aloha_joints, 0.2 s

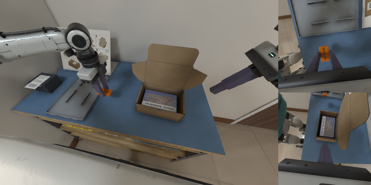R joints 128 62 -117 106 -54 74 -48, 434 -217 213, 5 43 -90, 100 -7 2, 0. L joints 99 59 -95 115 94 -91 -33, 417 261 110, 3 1 -100, 100 2 3, 39. Torso joints 312. Base. Head 12 50. Camera 145 16 476, 63 13 -77, 21 -98 0
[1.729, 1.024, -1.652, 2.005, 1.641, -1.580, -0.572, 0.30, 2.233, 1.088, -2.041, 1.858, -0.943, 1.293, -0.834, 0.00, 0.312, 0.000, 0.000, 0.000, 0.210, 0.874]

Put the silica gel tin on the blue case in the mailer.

[1.720, 0.873, -1.626, 1.946, 1.656, -1.581, -0.488, 0.26, 2.233, 1.089, -2.040, 1.858, -0.942, 1.293, -0.835, 0.00, 0.312, 0.000, 0.000, 0.000, 0.209, 0.874]
